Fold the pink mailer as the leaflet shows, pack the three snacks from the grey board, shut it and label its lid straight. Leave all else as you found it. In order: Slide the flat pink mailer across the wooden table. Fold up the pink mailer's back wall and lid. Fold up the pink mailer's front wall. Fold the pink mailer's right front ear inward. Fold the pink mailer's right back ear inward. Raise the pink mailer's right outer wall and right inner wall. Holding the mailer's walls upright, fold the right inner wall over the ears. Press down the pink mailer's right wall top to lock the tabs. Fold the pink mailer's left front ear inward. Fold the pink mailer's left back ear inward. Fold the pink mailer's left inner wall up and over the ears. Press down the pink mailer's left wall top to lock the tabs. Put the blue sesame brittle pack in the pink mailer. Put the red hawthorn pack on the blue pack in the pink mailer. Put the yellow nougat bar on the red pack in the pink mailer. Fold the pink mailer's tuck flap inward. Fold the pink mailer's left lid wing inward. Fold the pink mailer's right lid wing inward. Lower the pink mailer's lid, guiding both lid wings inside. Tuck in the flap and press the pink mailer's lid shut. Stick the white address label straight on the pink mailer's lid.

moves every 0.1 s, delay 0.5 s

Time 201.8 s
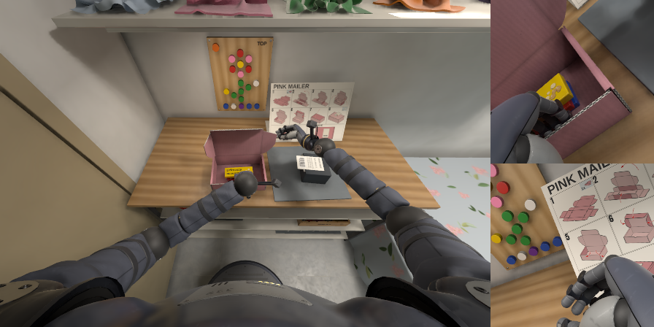C552 R541629393416547529532500595011t515534625i521560625m504559625r487560622l473562609e606604283 L509660337500600493503493400052t515487625i521420626m504420625r487420622l472418610e441624275 E500553

R504499473500497500500 L500505498498500500500i500498500
R503499472500497500500 L500505498
R499501472500495501500
R494502474500494501500
R488501479500493500500t500497500 Li501497501
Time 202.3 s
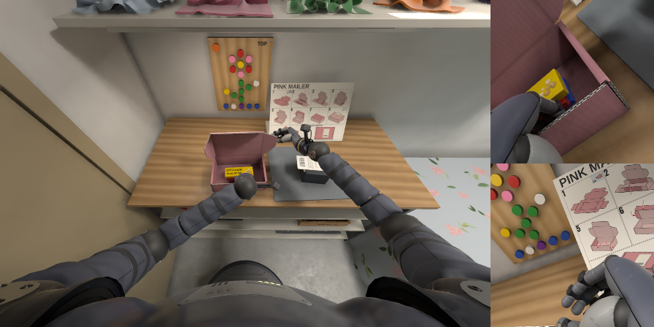C552 R539629385416547528531500595010t515535624i521560625m504559625r487560622l473562609e607607277 L509661338500600495503495400051t515487625i521421625m504420625r487420622l472418610e440624275 E500553

R482500483500493500500e505494501
R477498489500495500500t500494501 Lm501500501
R473497493500499500500
R472496497500507500500t501492502
R475497502500514500500 Li501496501
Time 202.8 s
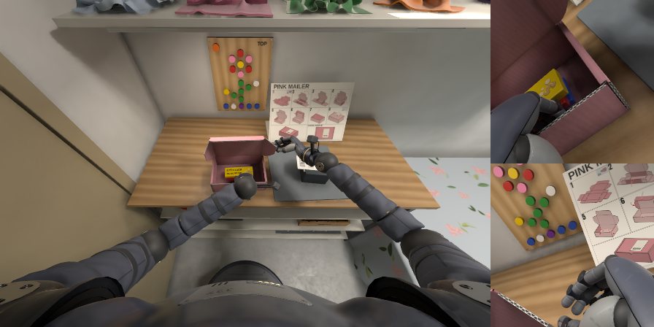C552 R537629371414547520523500597007t515538624i521560625m504559625r487560622l473562609e614606269 L509661338500600495503495400051t515487625i521421625m504420625r487420622l472418610e440624275 E500553

R479498505500517500500t500499500i500499500 Li501496500
R484499506499515500500t500502500i500499501 Li501496500
R492500505499510500500t500503500 Li501496500m500501500
Li501496500
hold
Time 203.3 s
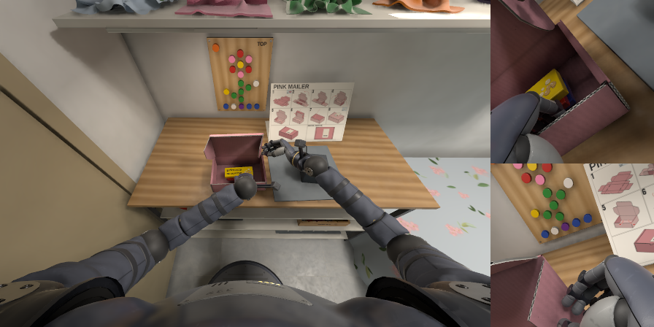C552 R524628368415547525528499596014t515531625i521560625m504559625r487560622l473562609e601617266 L509662338500600495503495400051t515487625i521421626m504419625r487420622l472418610e440624275 E500553

R500501502
Ri500502500
hold
Ri500503500 Le504503495
Lm500502501e510507488
